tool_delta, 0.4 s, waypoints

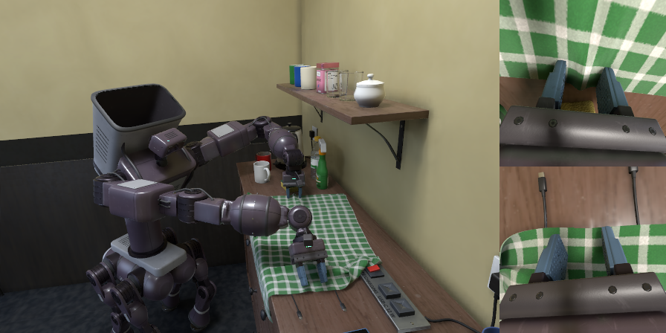R 140 607 746, 12 73 -67, -99 0 -17, 45. L 160 616 1331, 0 100 0, -100 0 7, 41. Camera 1509, -2 33 94, 100 6 0

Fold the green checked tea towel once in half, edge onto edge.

R495499506500499500501 L500499505500500500509
